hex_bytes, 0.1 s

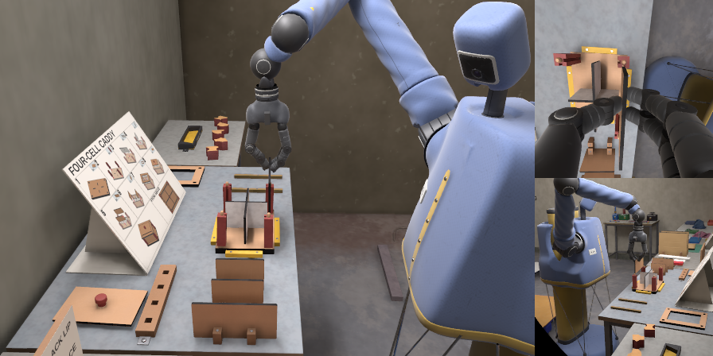R 11 474 1119, 5 100 -1, 100 -5 -2, 0, tips 0 -11 176, 15 10 178, -15 11 178. Base. Camera 671, 0 42 91, 100 -1 0

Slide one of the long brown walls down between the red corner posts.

8047FB82C800800800FFF800800800800800800800800800800800800
